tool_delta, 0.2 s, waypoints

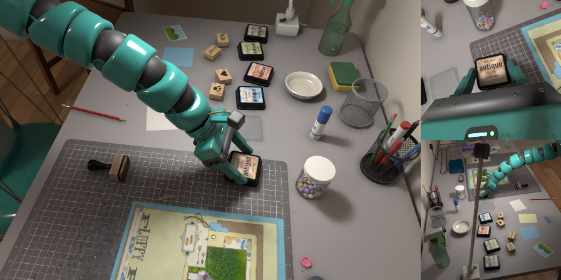R 92 559 381, 65 74 -15, -23 0 -97, 68. Camera 592, 3 78 62, 100 -4 0

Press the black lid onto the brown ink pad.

R496500505500500500490
